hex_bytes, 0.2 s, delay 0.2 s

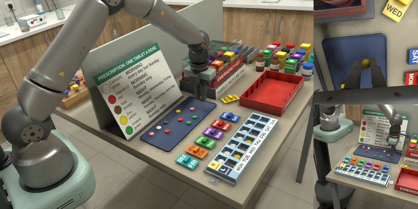R 99 540 878, 0 100 0, 76 0 -65, 17. Camera 1412, -7 53 85, 99 13 0

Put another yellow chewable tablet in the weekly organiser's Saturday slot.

7C3A417DB800800800DE1
